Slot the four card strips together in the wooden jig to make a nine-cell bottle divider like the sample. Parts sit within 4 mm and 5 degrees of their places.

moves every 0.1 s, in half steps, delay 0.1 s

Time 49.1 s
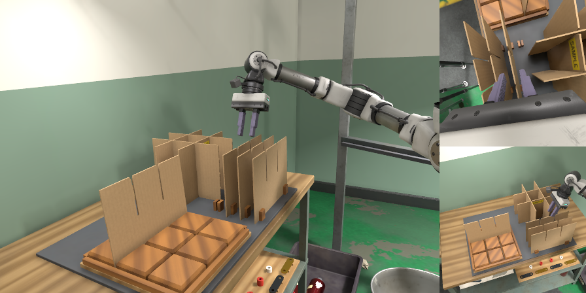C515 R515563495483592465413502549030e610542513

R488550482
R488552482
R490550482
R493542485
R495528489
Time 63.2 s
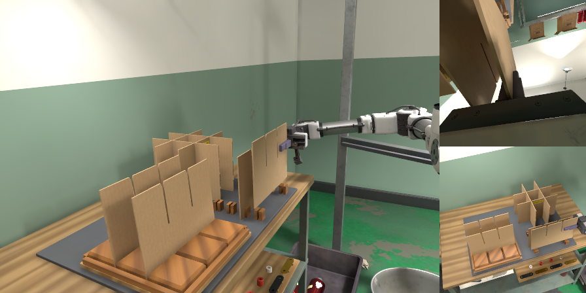C515 R540569493452500412588498452003e654557515

R506376490472502494500
R507378486464500494500e513474495
R507390484460498494500e515482495
R508404480460498494500
R507422478457498493500
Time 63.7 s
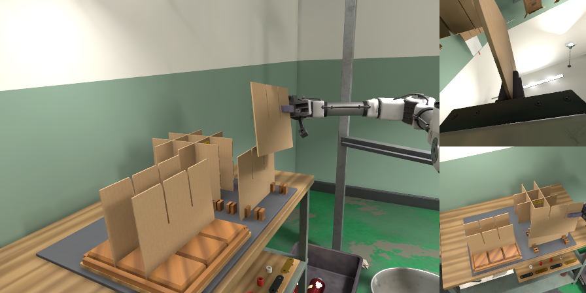C515 R542538490451481415587481454003e658549513

R507436476457496493500
R506452472458494495500
R504464471460494494500
R499474467460492494500
R497482466460492494500
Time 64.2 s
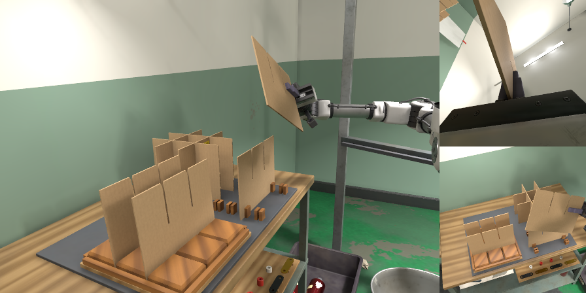C515 R543523484452455424586461468003e661554512

R492492465458492495500
R490500463460492494500
R486506462460492494500e484564500
R481510461460492494500e475572497
R475514460460492494500
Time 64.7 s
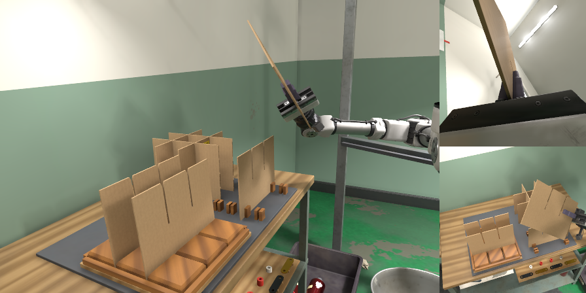C515 R542520474454434441586449491003e659569512

R471516461460492494500
R465520461459492493500
R460522460461492492500
R456522458461492492500
R454520459461492492500e426608451
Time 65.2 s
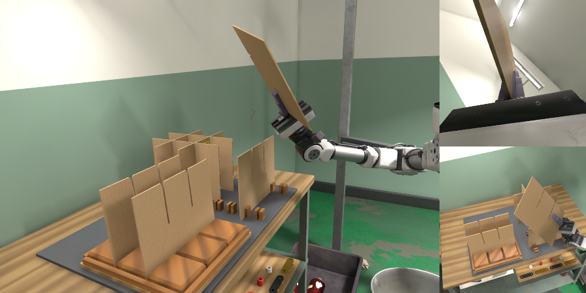C515 R534524464453419464582445516003e647593509

R451520462459494491500e421610438
R449518462459494491500e417608422
R445518463461494490500e416604406
R445516463461494490500e416590400
R445516463461496488500e419572403
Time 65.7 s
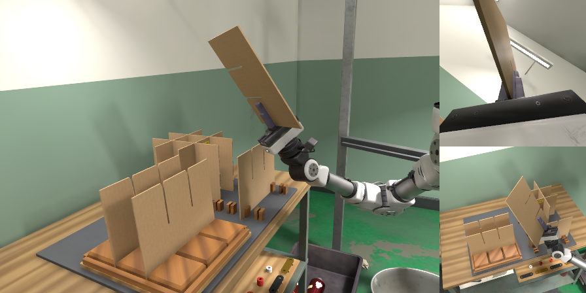C515 R522528454448415491576449540003e626620491

R443516465461496488500
R443514465460496486500
R444512467460496486500
R446510469462496486500e428492469
R448510470462496486500e426482479
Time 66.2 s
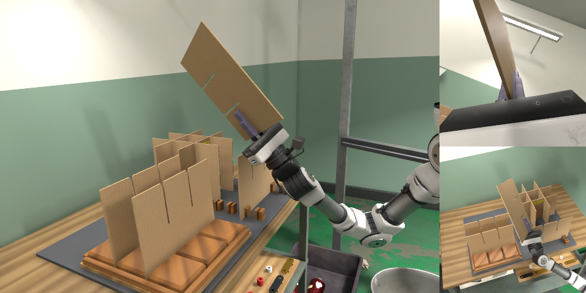C515 R507532446438423517569458559003e607632471

R450510470462496484500e425478478
R452510468462496484500
R456508469464496483500
R459508472463496481500
R463508473463496481500
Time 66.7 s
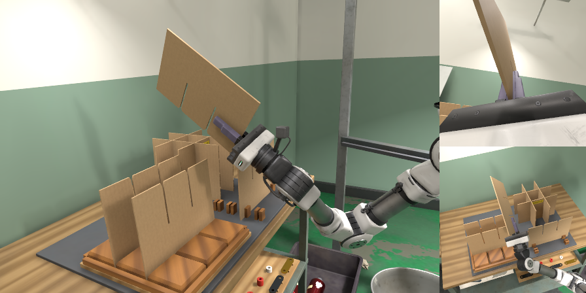C515 R495535438427442537561471574003e588627464

R465508471463496481500e437466467
R469510470465494481500e442466468
R473510471465494479500e445466465
R477514472464494477500e451468462
R482514473465496479500e455468461
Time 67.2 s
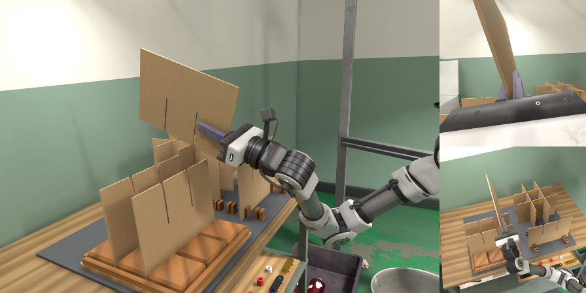C515 R486537431417469547553486583003e572619455

R486514474469496480500
R489512478473496481500
R494508483481496486500
R497506488488496490500
R499504494493498495500
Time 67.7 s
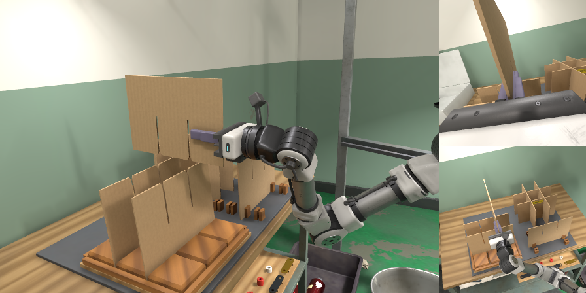C515 R483541425413496548549499587003e563612447

hold
hold
hold
R498508511
R498518517500502502500
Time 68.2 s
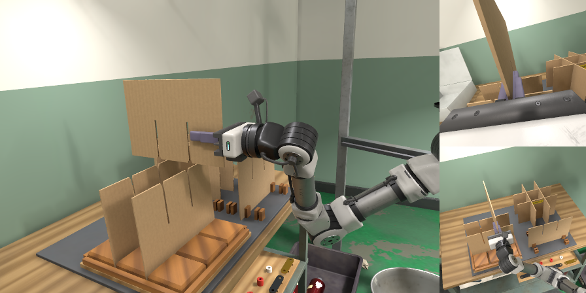C515 R482541424412500548548500588003e562611446

R497528515
R499534506e520522506
R500536502e522522505
R500540500e523526503
R498550500e531532499
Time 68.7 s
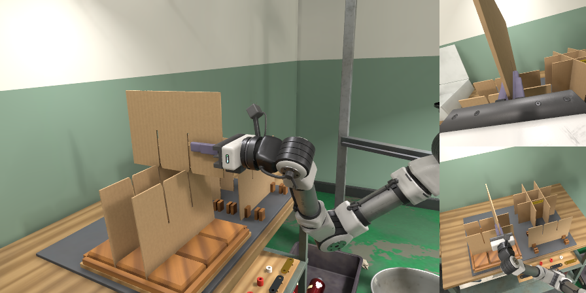C515 R482548426412499548548501588003e567616447

R497566503e538538496
R497574503e541538493
R497574503e539536493
R496562501
R496550501
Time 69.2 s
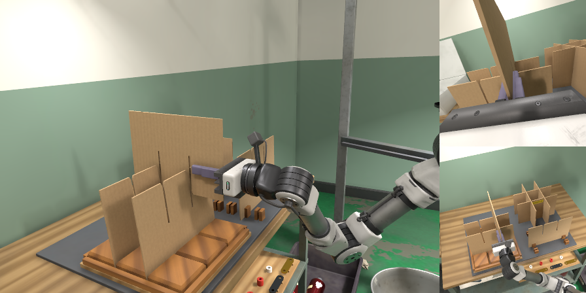C515 R482563427412497548548501588003e577626447

R498530502
hold
hold
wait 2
R500508500
R500518500
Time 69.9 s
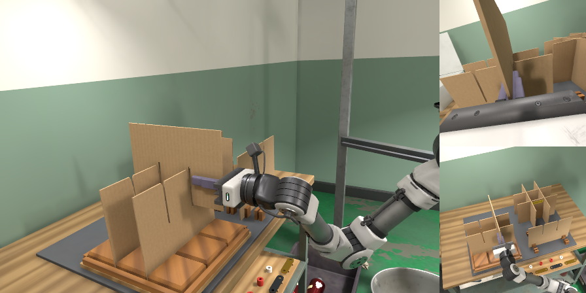C515 R481568427412499548548501588003e580629446

R502526498500502498500
R503528497
R505528495
R505532495
R503542497e528518496
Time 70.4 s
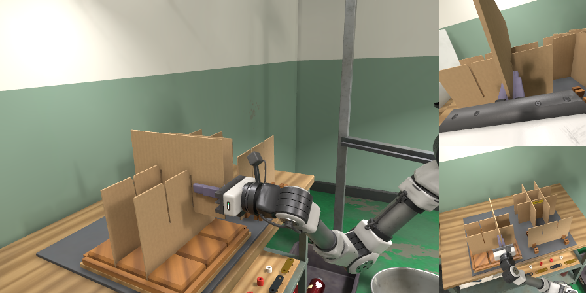C515 R482573426413499549549501587003e584632444

R502554500e536522496
R500560500e538522494
R498560500
R498554500
R498546500497500495500
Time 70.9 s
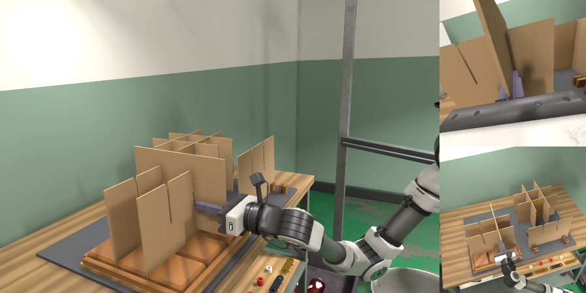C515 R483585426413498549549501587003e593637442

R498538500
R498532502
R500520502
R500510500
R500506500
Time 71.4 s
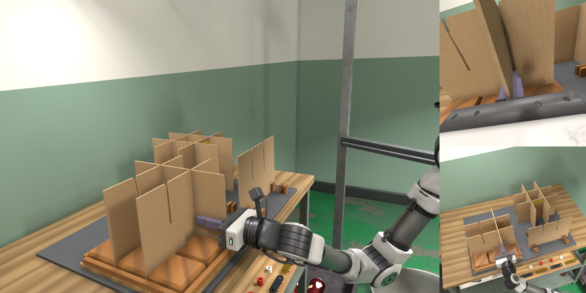C515 R482592426413500549549501587003e598640440

hold
R500502500500500500500
hold
hold
hold
R500500500
hold
hold
hold
R500500500500500500527
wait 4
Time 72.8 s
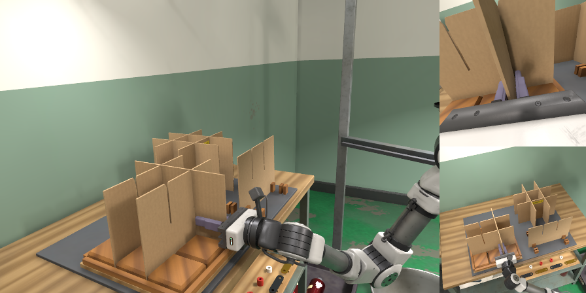C515 R483593426413500549549501587020e598640440

hold
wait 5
R500500500500500498500
hold
hold
R503500497
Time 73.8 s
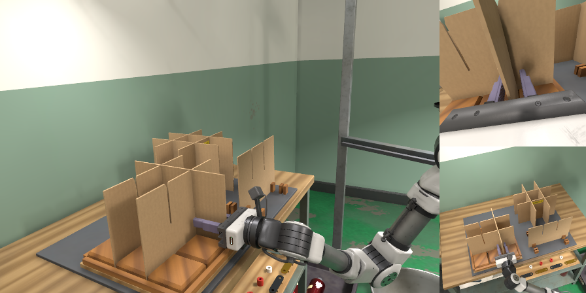C515 R483592426413501549549501587030e597640440

R514490491
R531476481
R551456470
R565440461
R576430455504502501500
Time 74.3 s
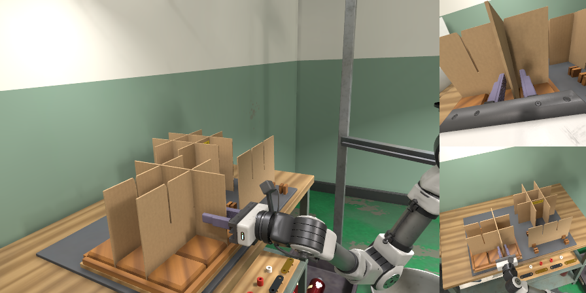C515 R490586422413501549549501587030e598640439

R576428457509506502500e472488492
R568434465519510504500e468486495
R558438473528514506500e471486496
R545448480534516507500e481492498
R536454486537516508500e490494502
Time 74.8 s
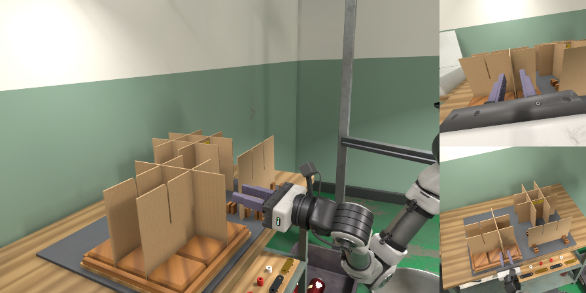C515 R508570413416491554555490583030e592638436

R528462490539514508500
R523464495539512508500
R518468498539510508500
R515470501539508510500
R513474503539508510500e529510522
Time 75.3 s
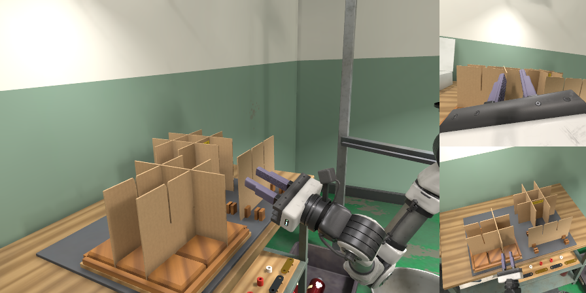C515 R514560411424466556565469569030e593638438

R511474506539506510500e532510526
R510476508539506508500e537510527
R508476510539504508500e539510528
R507476513541504509500e540508534
R507478515541504509500e538504541
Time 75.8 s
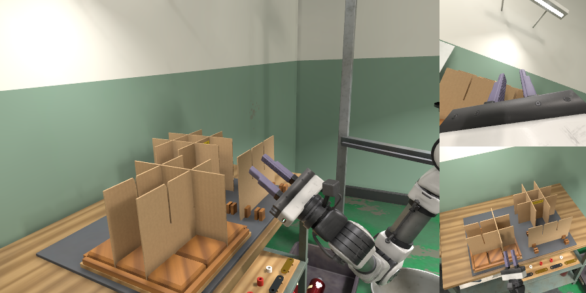C515 R517554413431443544571453552030e601640444

R508478517539504508500e532496552
R506478519539502508500
R507476523539502510500
R508478527541502507500
R508478529541502507500
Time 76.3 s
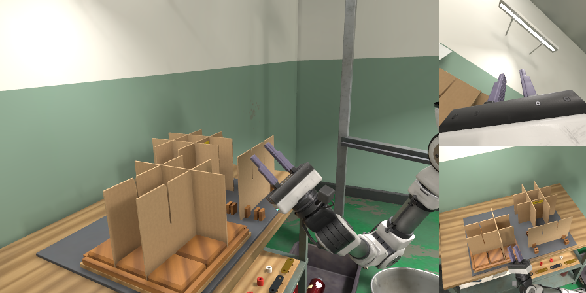C515 R519548417438425523577445532030e609639458

R511478532539502508500e526452601
R512478534539500508500e529444602
R513476538541500507500e535438601
R513476542540502506500e541432595
R518474545540502506500e549420592
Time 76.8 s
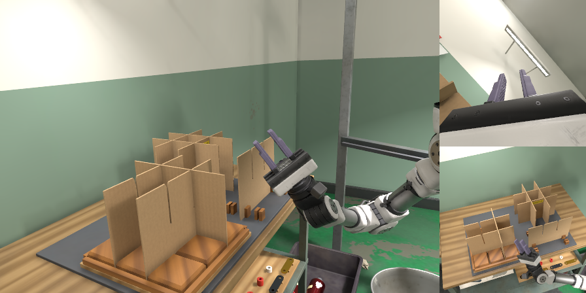C515 R522542426443418495581443511030e616627483

R521474549538502506500e555408590
R522474553540500506500
R523476556540500506500
R525476560540502506500
R529476565540502504500
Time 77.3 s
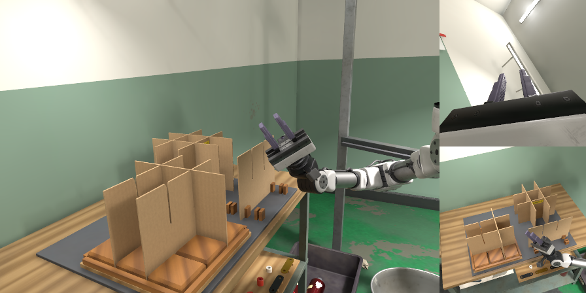C515 R527536439447422467584447490030e631602505

R530476569540502504500e577352544
R532478573539500502500
R532482573541500501500
R531488577541500501500
R530492579539500500500e549380489
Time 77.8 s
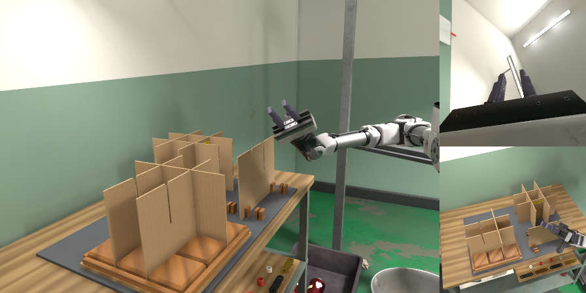C515 R534532456448437442585456471030e651567515

R527500584539500500500
R524508583541500499500
R518518584541500501500
R512526583539500502500
R506536583539498502500e477462499
